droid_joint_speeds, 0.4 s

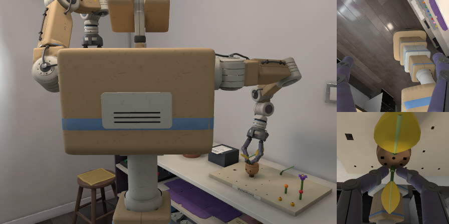R joints 93 61 -124 80 -65 25 -108, 309 -449 102, -21 27 -94, -80 -60 0, 11, tips 0 -14 146, 0 13 146. L joints 151 5 -144 70 -83 70 -142, 403 244 505, 0 0 -100, 0 -100 0, 126, tips 0 75 146, 0 -74 147. Torso joints 590. Base. Camera -868 -85 565, 98 0 -20, 0 -100 -1

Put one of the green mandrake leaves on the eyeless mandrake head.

[0.17, 0.07, 0.04, 0.09, -0.18, 0.01, 0.07, 0.85, 0.000, -0.003, 0.000, 0.000, 0.004, 0.000, 0.00, 0.00, 0.00, 0.00, 0.00, 0.00, 0.00, 0.00, 0.000, 0.000, 0.000, 0.000, 0.000, 0.000, 0.000, 0.000, 0.000, 0.000]
